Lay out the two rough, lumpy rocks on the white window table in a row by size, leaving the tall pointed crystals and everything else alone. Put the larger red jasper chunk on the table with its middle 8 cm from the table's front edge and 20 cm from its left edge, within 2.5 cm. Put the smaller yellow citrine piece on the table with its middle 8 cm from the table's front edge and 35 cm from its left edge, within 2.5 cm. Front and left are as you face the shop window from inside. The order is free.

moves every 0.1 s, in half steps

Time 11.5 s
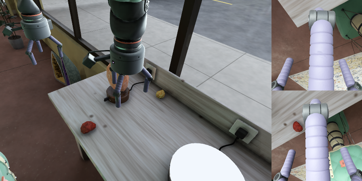C540 R499576341500600500566500424102e474469270 L416584398500600500566500424102e367462358

R498498498 L498496498
R498500498 L500500498
R498510498e502516502 L498510498e503514503
R500522498e502528502 L500522498e503528503
R501538496e503544503 L499538496e503544503
R501552496e503554503 L501552496e503554505
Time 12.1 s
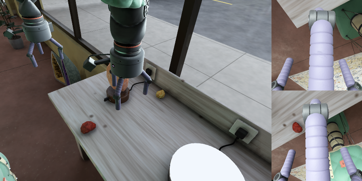C540 R499579341500600500566500425102e474472270 L416587398500600500566500424102e367465359

R500566498e505564505 L501564496e507564508
R498568498e505568507 L500568498e507566508
R498564498e503564505 L498562498e505564507
R498558498e502562502 L498558498e503562503
R499552496e502560502 L498552498e502558502
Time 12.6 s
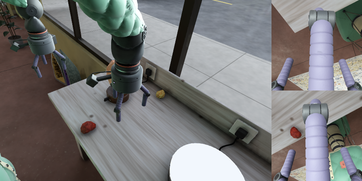C540 R499592341500600500566500425102e474484271 L416600398500600500566500425102e367477359

R498552498e502560502 L500552498e502560500
R500556498e502562502 L500556498e503562503
R498556498e502562502 L498556498e503560503
R500556498e502560502 L498554498e503558503
R500550498e502554502 L498548498e502554502
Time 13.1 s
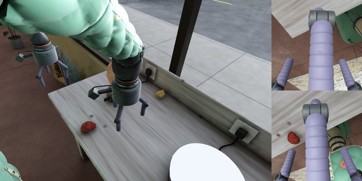C540 R499603340500600500566500425102e474495271 L416611398500600500566500425102e367488359

R500548498e503554503 L500548498e502554502
R498552498e502558502 L500552498e503558503
R498552498e502558502 L501552496e503558503
R498552498e502558502 L498552498e502558502
R500548498e500558500 L498546498e500556500
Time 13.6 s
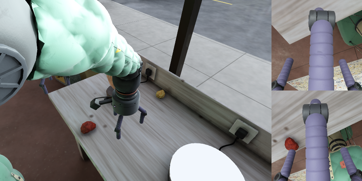C540 R499614341500600500566500425102e474505271 L416622398500600500566500425102e367499359

R500540498e498554498 L498540498e499554496
R499528496e498542498 L500528498e499540496
hold
R500504498
hold
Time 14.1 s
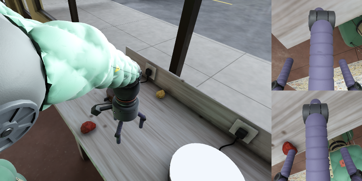C540 R499619340500600500566500425102e474512270 L416627398500600500566500424102e367506358

hold
hold
hold
L509498486
L522498472
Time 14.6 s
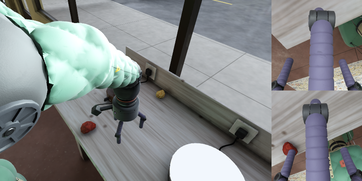C540 R499620341500600500566500425102e474512270 L417628397500600500566500425102e367506358

L547498445
L568496423
L584498404
L593498393
L598498388
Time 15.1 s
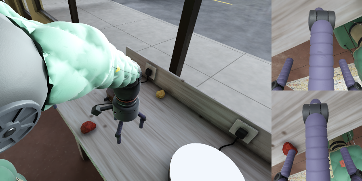C540 R499620340500600500566500425102e474513270 L431628382500600500566501425102e373505356

L598500386
L595500392
L586500398
L569498419
L550498439
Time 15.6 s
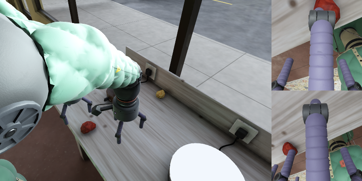C540 R499620340500600500566500425102e474513270 L448628363499600501566501424102e386506351

L528498465
L514498483
hold
hold
hold
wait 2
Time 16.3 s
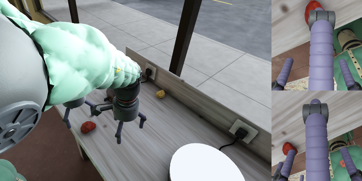C540 R499620340500600500566500425102e474513270 L451628360500600500566500424102e389506350

hold
L498494498
hold
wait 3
L506504499
L516514501
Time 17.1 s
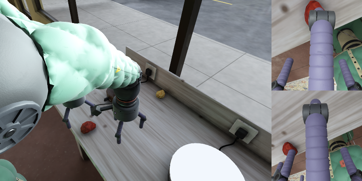C540 R499620340500600500566500425102e474513270 L451628360500600500566500425102e389506350

L528536504
L536554506
L532568505
L524570503
L512562501
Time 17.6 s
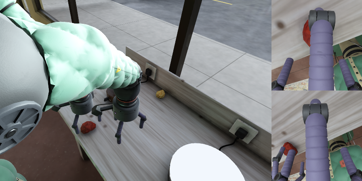C540 R499620340500600500566500425102e474513270 L457639361499600500566500424102e398512354

L506552499502500498500
L502538498
L500526498
hold
hold
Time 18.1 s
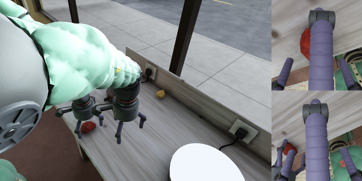C540 R499620340500600500566500425102e474512270 L458646361500600500565500424102e403517356

hold
L498498500500500500460
L498498500500500500460
L498498498500500500460
hold
L498496498500500500460
L498496500500500500460
